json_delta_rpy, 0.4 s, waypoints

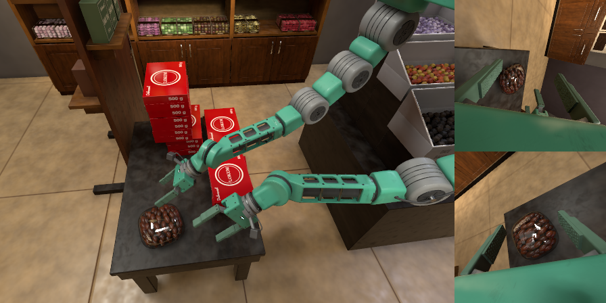R 771 -312 173, 76 -17 -63, -40 -89 -24, 104. L 693 -80 227, 83 -14 -55, 49 -29 82, 104. Base. Camera 823 226 940, -34 -58 -74, -88 48 3

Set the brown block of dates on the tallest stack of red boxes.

{"right": {"position": {"x": -0.1, "y": 0.0, "z": -43.7}}, "left": {"position": {"x": 0.0, "y": -0.1, "z": -43.2}}}
